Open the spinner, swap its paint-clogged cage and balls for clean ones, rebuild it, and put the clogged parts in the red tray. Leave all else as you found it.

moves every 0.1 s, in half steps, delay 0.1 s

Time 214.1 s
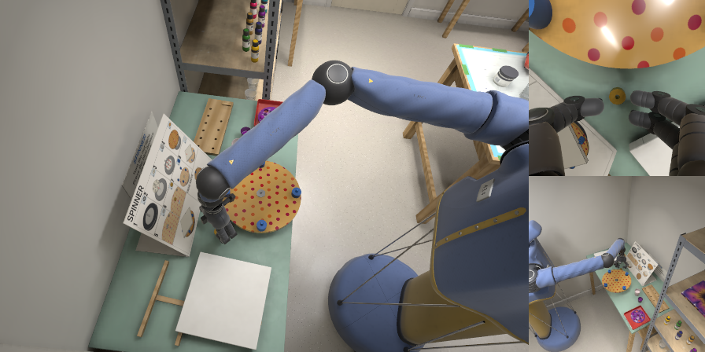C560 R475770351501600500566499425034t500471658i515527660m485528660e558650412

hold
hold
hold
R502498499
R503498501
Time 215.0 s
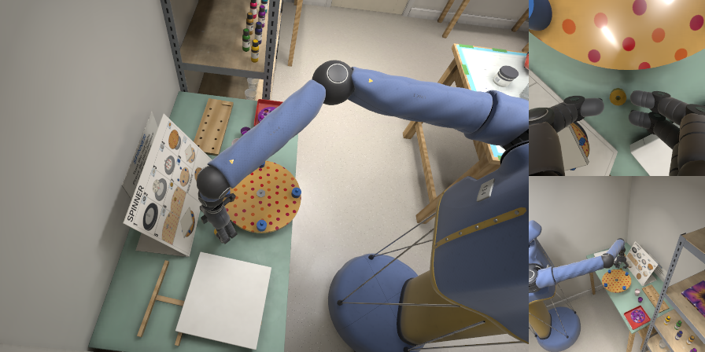C560 R475770352501600500567500425034t500471658i515527660m485528660e559650413

R500540496
R500548496
R499540498501500502500
R501522497
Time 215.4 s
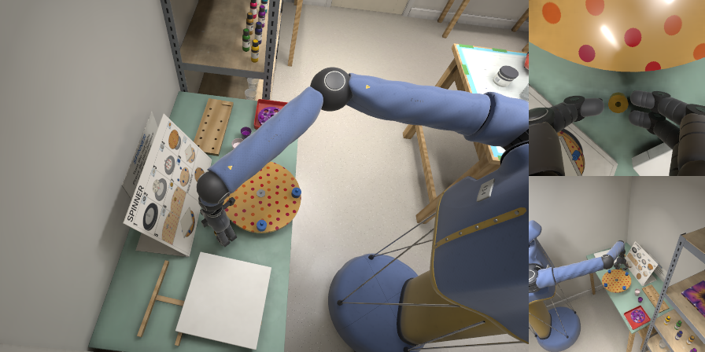C560 R475778352501600500566499425034t500471658i515527660m485528660e558654411

hold
R501496497
Rt500505500i500496500m500496500
Rt500506500
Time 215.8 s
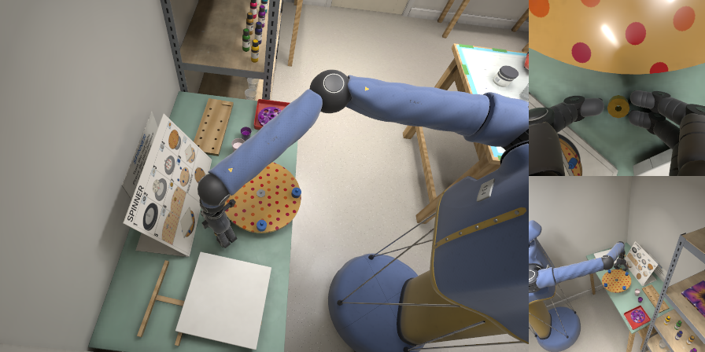C560 R475780352500600500567500425034t500471658i515527660m485528660e558656411

Ri500495500m500496500
Ri500495500m500496500
Rt500502500i500496500m500496500
Ri500495500m500496500
Rt500499500i500499500m500499500
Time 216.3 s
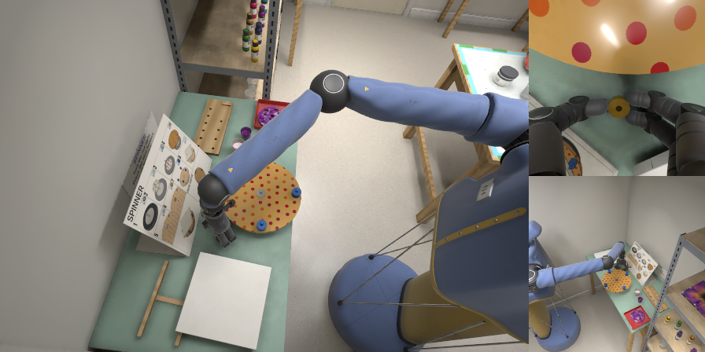C560 R475780352500600500567500425023t500477658i515521660m485523660e558656411

Rt500501499i500499499m500499499
Rt500504497i500498498m500497498
Ri500497498
Rt500506498i500495499m500495499
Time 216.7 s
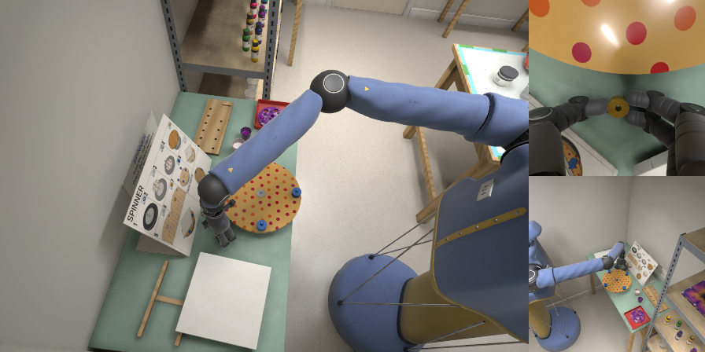C560 R475780352500600500567500425022t500477658i515520660m485522660e558656411

R503490497
R501482497m500495499
R502474499i500495498
R502470499t500505498m500494498
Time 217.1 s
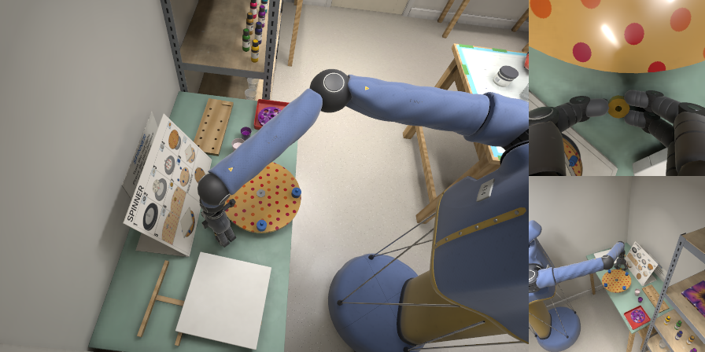C560 R475778352500600500567500425020t500478658i515519660m485521660e558655412

R502468499
R502470499
R502480499
hold
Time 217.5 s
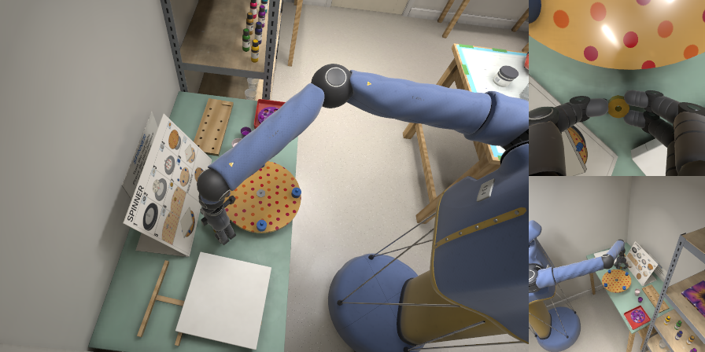C560 R475772352500600500567500425020t500478658i515519660m485521660e559651413

hold
hold
R512470508500476500500
R524442518500450500500e509442524
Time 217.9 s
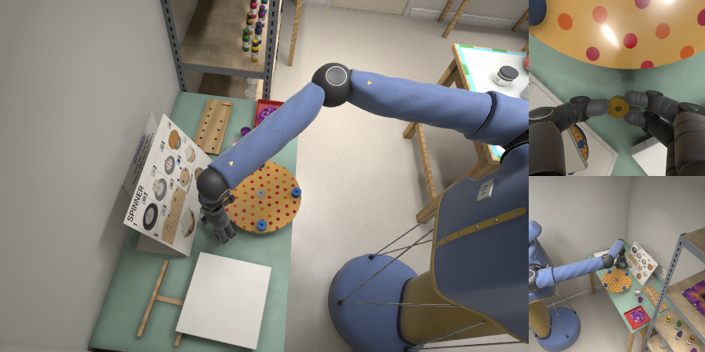C560 R475772352500600500568500426020t500478658i515519660m485521660e558651413

R532422527500432500500
R539424528499420498500
R539430533499416498500
R539442533502414499500
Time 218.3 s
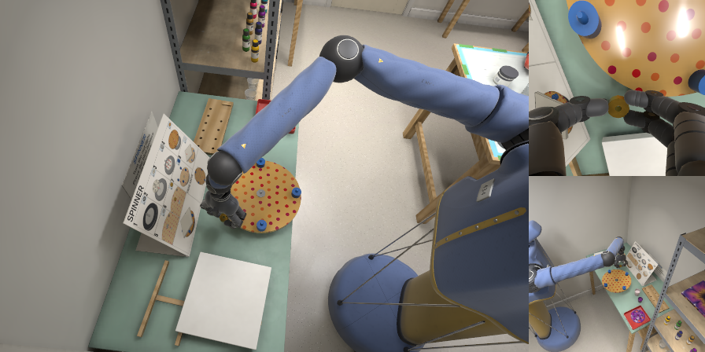C560 R482757358500600500595500469020t500478658i515519660m485521660e562636421

R538452531502414499500
R538458531501414497500e525434526
R538462531499416498500e524438524
R541466532499414498500
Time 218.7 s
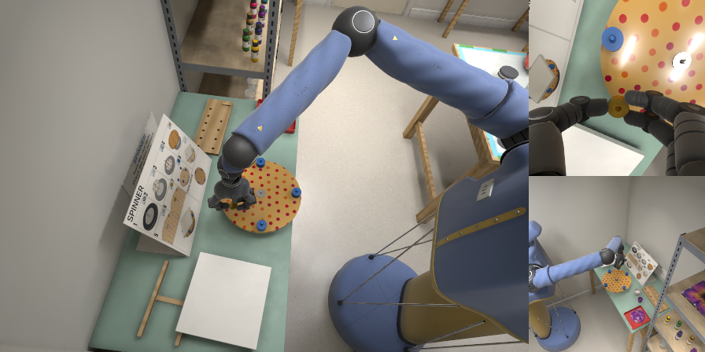C560 R490748365500600500595500531020t500478658i515519660m485521660e568621429

R541474532501416497500
R538478531502416499500
R538484531500416500500
R538488531499414498500e525458515
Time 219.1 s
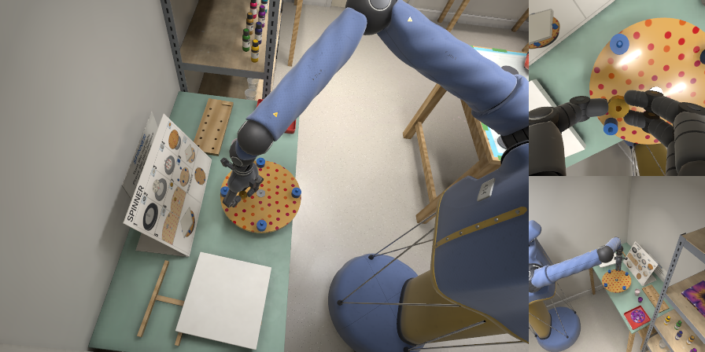C560 R498743372499600500559500580020t500478658i515519660m485521660e574609434

R538494531501414497500e524458509
R538498531502416499500e521478521
R540508530500416500500e518498536
R540518530499416498500e514518546
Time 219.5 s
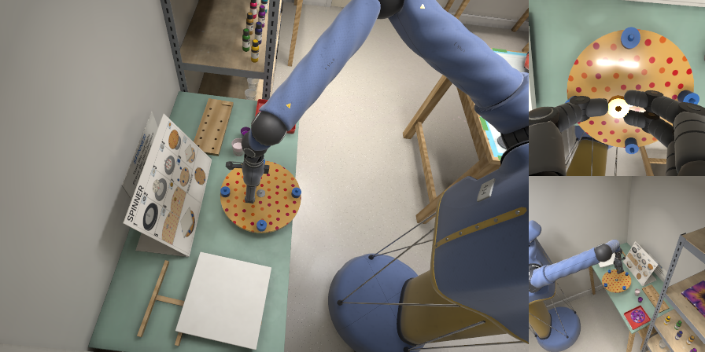C560 R506742379499600500501500600020t500478658i515519660m485521660e579600438

R538530531499416498500e510526542
R535540528502420499500e505520526
R524544520502442499500
R514540511500470500500
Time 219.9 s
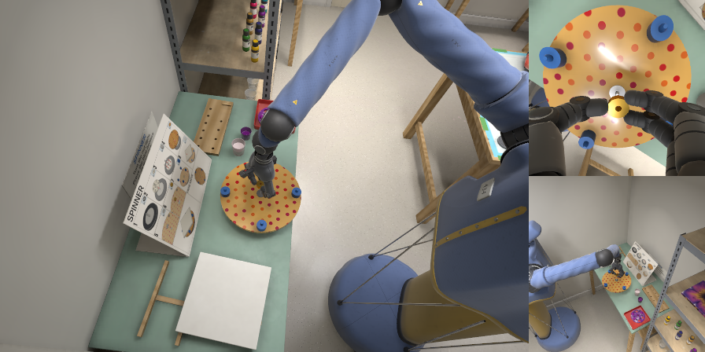C560 R513750386500600500446500584020t500478658i515519660m485521660e582603446

R505524502500490500500
R503508501
hold
R501496497500500500500
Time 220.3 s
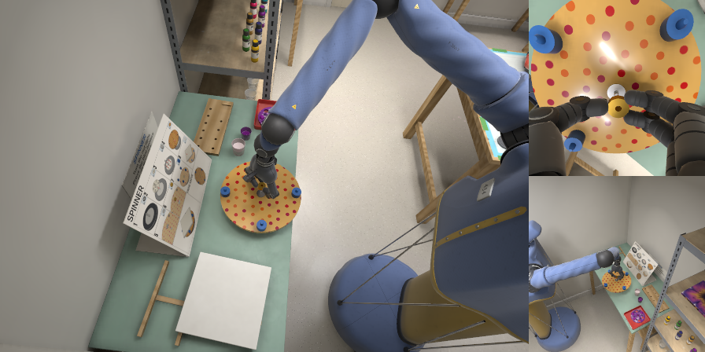C560 R514755387500600500439500579020t500478658i515519660m485521660e582605447

R501496497
R501498497
R501506493
R499512489t500505499m500494497
R500516491
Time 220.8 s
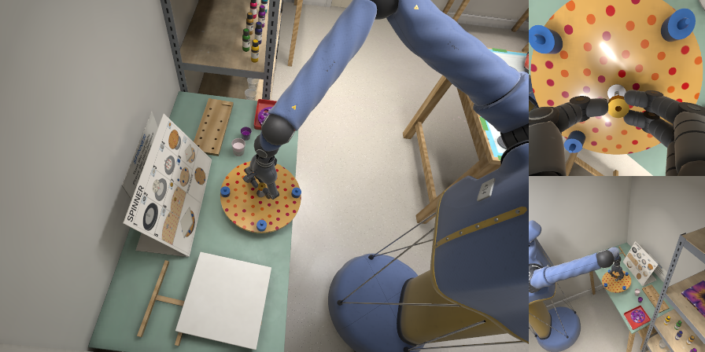C560 R514756386500600500439501579020t500478658i515519660m485521660e581606446

R500516496
R501514497
R503508497
R503502497
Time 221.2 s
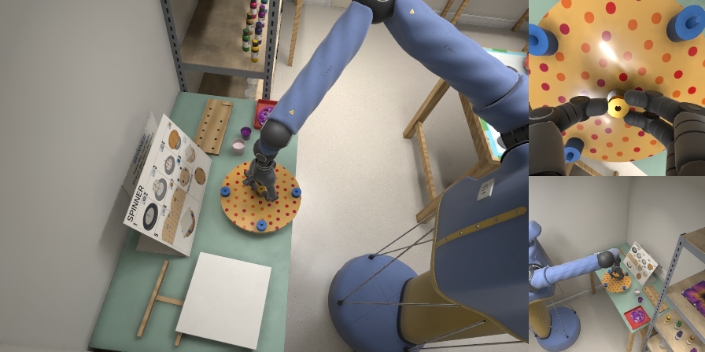C560 R514759386500600500439501579020t500477659i515519660m485520660e580608446

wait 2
R501500497
R501504497
R501508497
R501510497
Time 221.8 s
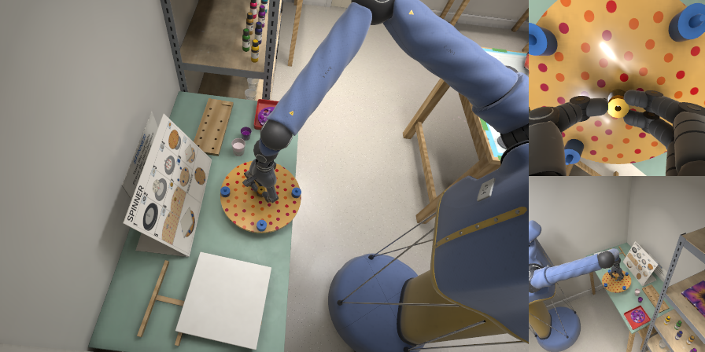C560 R514761386500600500439501579020t500477659i515519660m485520660e579610446

R501510497
R501508497
R501504497
R501502497501506502500
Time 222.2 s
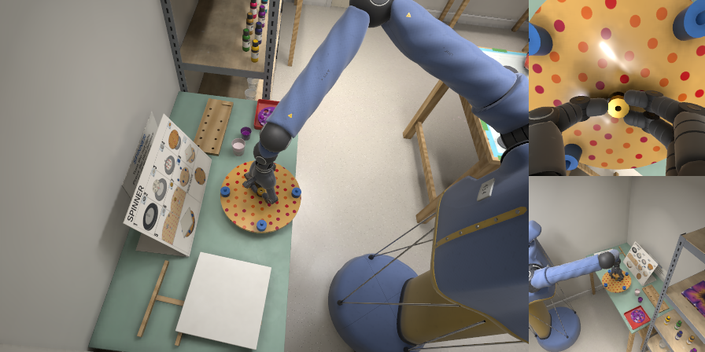C560 R514763386500600500439501579020t500478659i515519660m485520660e579611446

R501500497501542502500
R501500497500582500500
R499500498500604500500e502542528
R499500498500608500500
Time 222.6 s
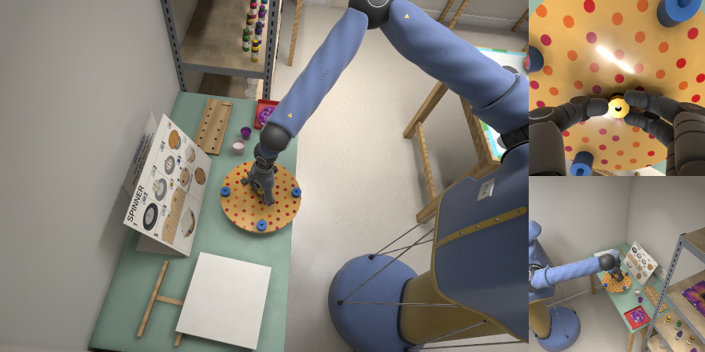C560 R514763386500600500464500593019t500478659i515519660m485521660e579615449

R499500498500608500500
R500500500500606500500
R500500500500606500500e500544520
R500500500500604500500
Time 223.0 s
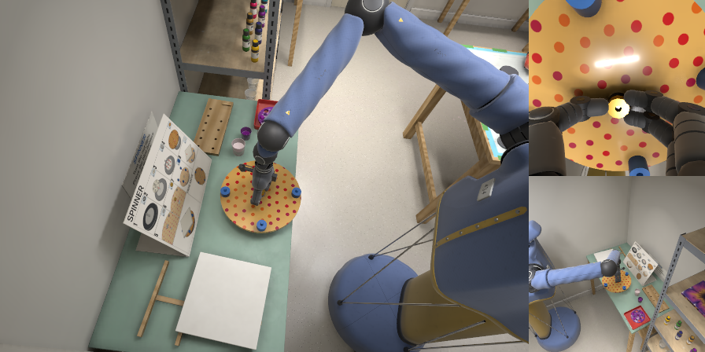C560 R513763386500600499548501588019t500478659i515518660m485520660e580625455

R500500500500604500500
R503500501502602499500
R503500501502602499500e501538513
R503500501500602500500
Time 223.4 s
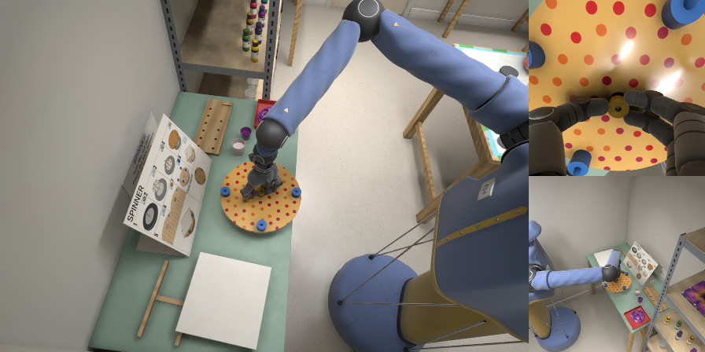C560 R513763386500600500592500540019t500478659i515518660m485520660e580631459

R503500501500602500500
R503500501500602500500e500538509
R504500500500602500500
R504500500500602500500
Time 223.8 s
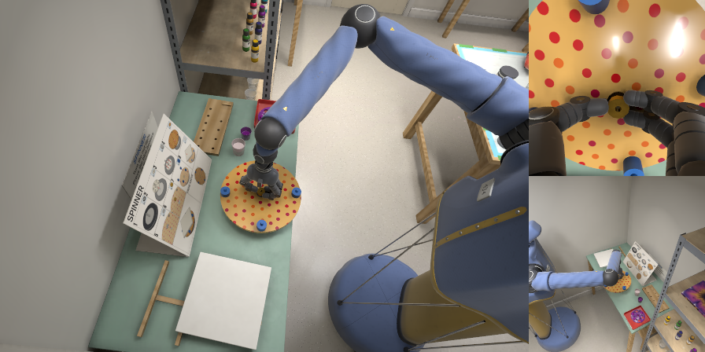C560 R513763387500600500594500467019t500478659i515518659m485520660e581638462

R504500500500602500500e504534509
R504498500500602500500
R506498499500602500500
R505500498500602500500
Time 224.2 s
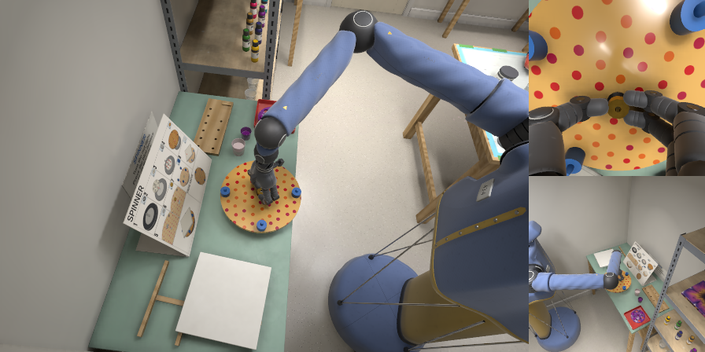C560 R514763387500600500548500412019t500478659i515518659m485520660e582645464

R505500498500602500500e499530503
R505498498500602500500
R505498498500602500500
R505500498500602500500
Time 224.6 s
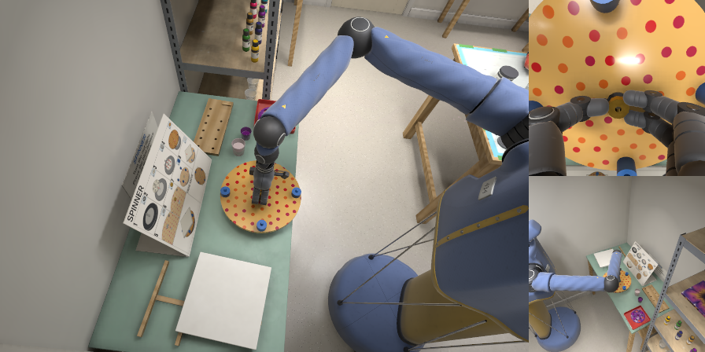C560 R514763387500600500476500403019t500478659i515518659m485521660e583651465

R503498497500600500500e501528502
R503500497500596500500
R503498497500592500500e497508499
R503498497500594500500e497486497
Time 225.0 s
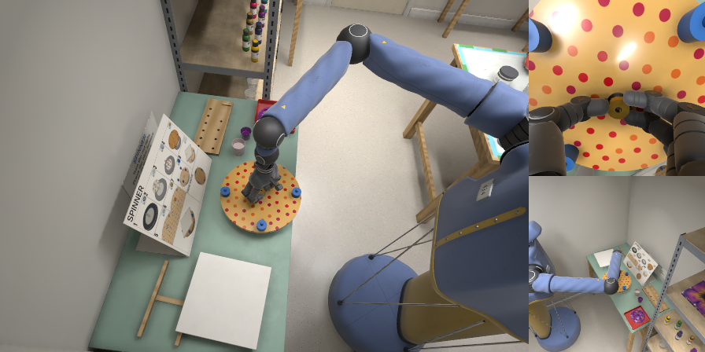C560 R514763386500600500418500443018t500479659i515517659m485521660e583657466

R503498497500596500500
R503498497500592500500e500514500
R503498497500558500500
Rt500504497i500497500m500493497
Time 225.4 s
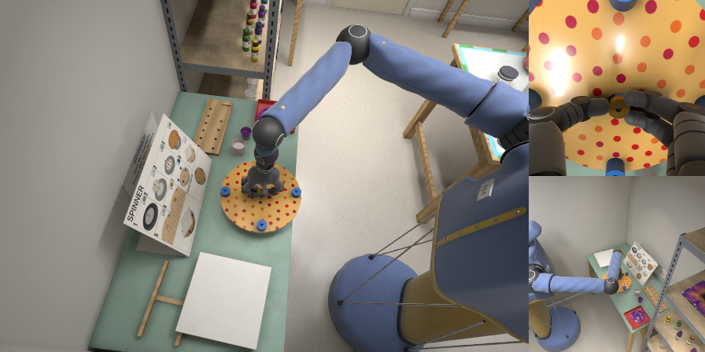C560 R514763386500600500400500507018t500479659i515518659m485521660e583656465

R504498498
R504498498
Rt500503498i500498499m500495498
R503500501500496500500t500501500i500499500m500498500
R503502501t500499500i500501500m500501500e498480501
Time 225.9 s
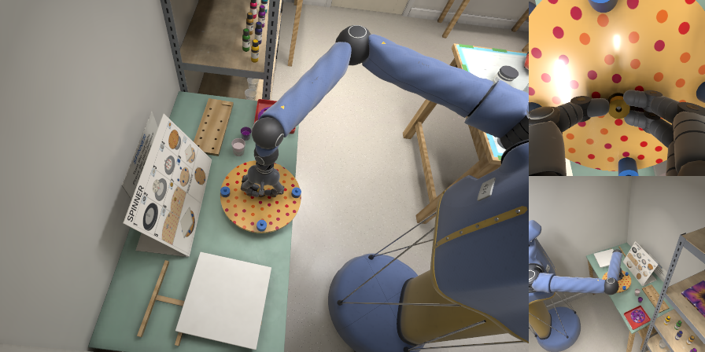C560 R514763386500600500401500517018t500479658i515518660m485521660e583657465

R503500501500494500500t500498500i500503500m500502500e497470499
R503500501500484500500t500499500i500501500m500501500e498474496
R502500499500450500500t500499500i500501500m500502500
R502500499500418500500t500493500i500508500m500507500e499476498
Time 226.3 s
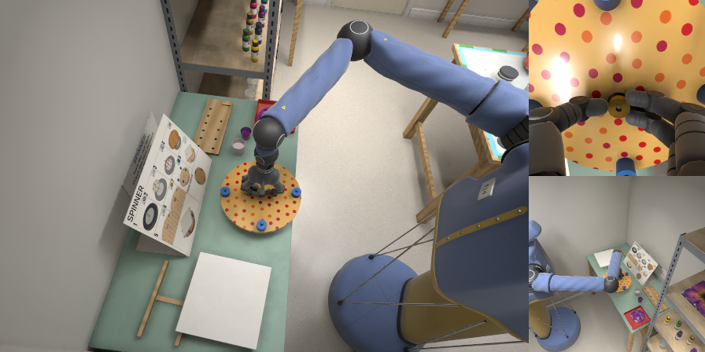C560 R514764386500600500401500511022t500477658i515520660m485523660e583652465

R500492500500402500500t500491500i500509500m500508500
R502496499500400500500i500509500m500505500
R501498497500400500500t500497500i500504500m500501500e497474493
R500496500500400500500t500501500i500501500
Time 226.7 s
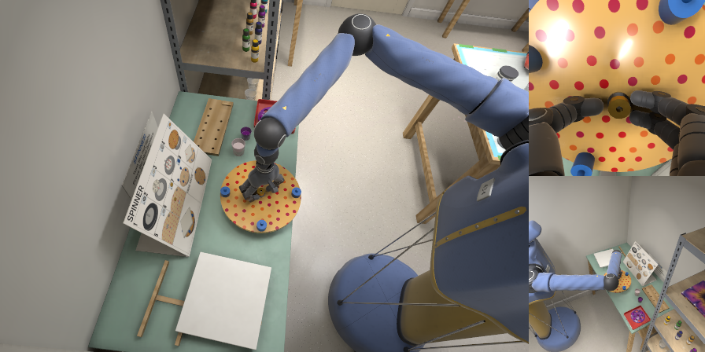C560 R515764386500600500414500449037t500469658i515529660m485530660e582646464

R499496498500398500500t500501500i500499500
R499498498500398500500e493472485
R497496499500398500500i500499500
R499496498500400500500i500499500
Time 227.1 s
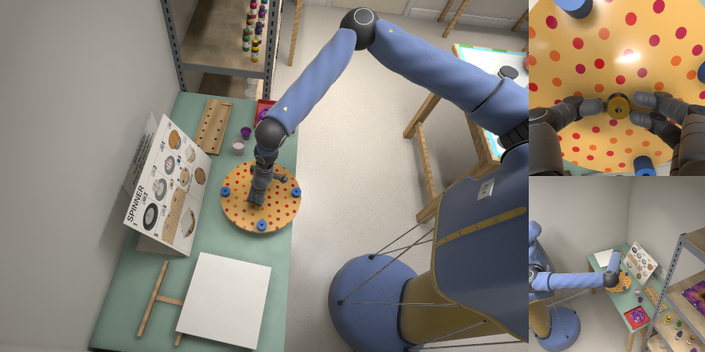C560 R514764387500600500471500404037t500470658i515529660m485529660e582640462

R501498497501400502500e495468485
R501498497501400502500
R498496496502398499500
R500496496502396499500
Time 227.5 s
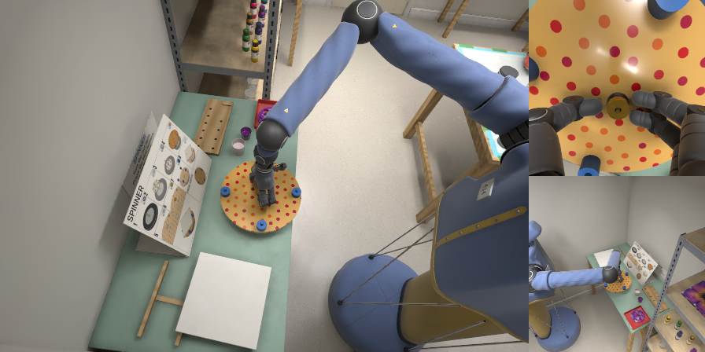C560 R514764387500600500542500409037t500470658i515529660m485529660e581632459

R500496496500394500500e496464482
R501496497500394500500
R501496497500394500500
R500498496500394500500e496464476
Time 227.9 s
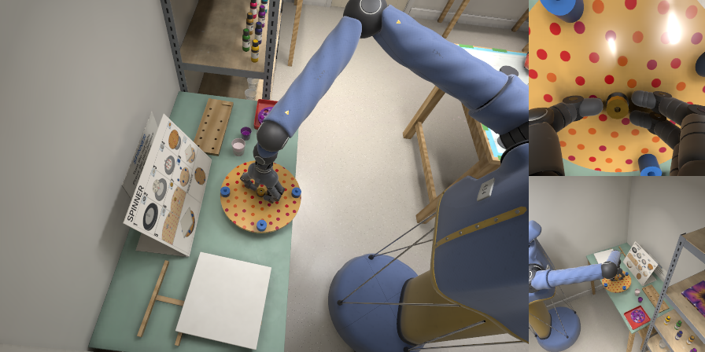C560 R514764387500600500593500464037t500470658i515529660m485529660e580624455

R501498497500396500500
R501496497500396500500
R503496497500396500500
R501496497501396502500e494462468
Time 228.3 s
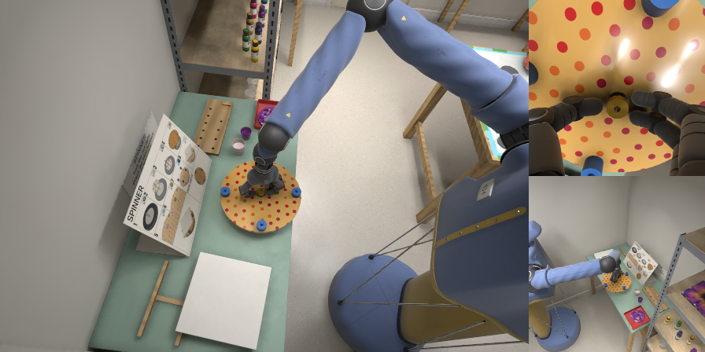C560 R514764386500600500592500539037t500470658i515529660m485529660e579616449

R501496497501396502500i500499500m500499500
R502496495500394500500
R503498497500394500500t500503499i500498499m500498499
R504498498500396500500t500504500i500496500m500496500e494466459
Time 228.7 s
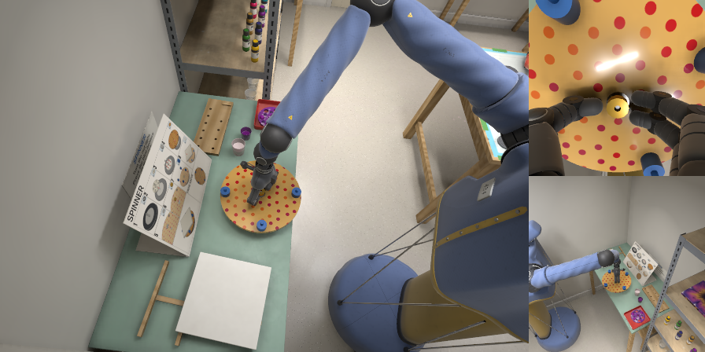C560 R514764386500600500540500592036t500470658i515528660m485528660e578608442

R504496498502396499500t500502499i500498499m500498499
R503496497502394499500t500502501i500498501m500498501
R502496499500392500500t500509501i500491501m500491501
R502498499500396500500t500500501i500499500m500499500
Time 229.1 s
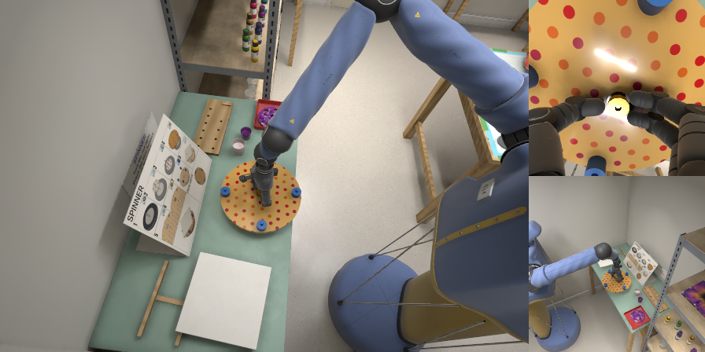C560 R514764386500600500465500594031t500473658i515525659m485526659e577599433

R500496500500428500500t500499500i500499500m500499500
Rt500498499i500498499m500499499e497504499
R502498499500498500500t500503498i500496499m500496499e499518522
R502500499500508500500t500506497i500493498m500493498e500526529
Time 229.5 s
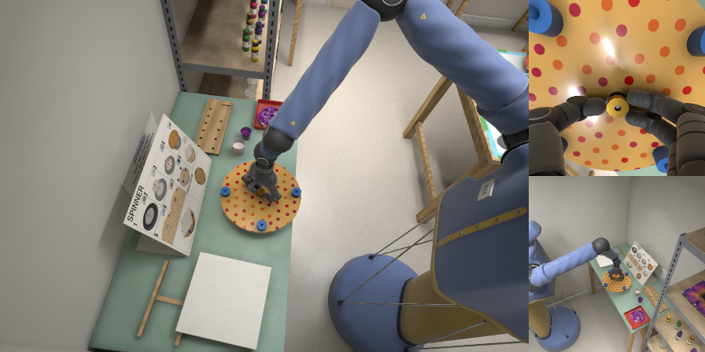C560 R514764386500600500423500564026t500474659i515522660m485523660e577595428

R501498497500538500500t500505500i500500501m500495500
R500498496500578500500t500500501m500501500e500552553
R500498496500600500500t500503500i500499500m500499500e502570572
R501500497500604500500t500505497i500495497m500496497
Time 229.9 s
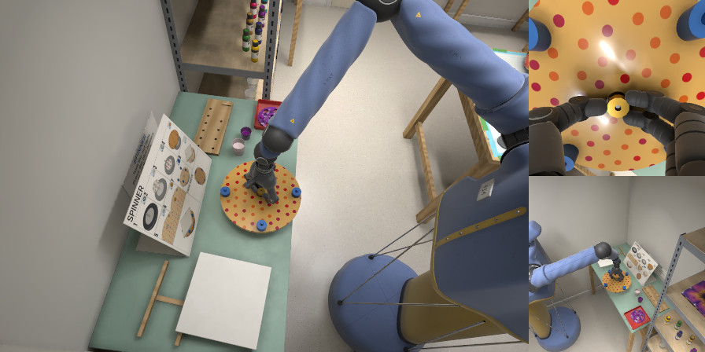C560 R514764386500600500444500583021t500477659i515520660m485520660e578601436

R499500498500606500500t500507496i500494497m500494497
R499498498500606500500t500507497i500494498m500494498
R501498497501606502500m500496499
R501498497500604500500e501542526
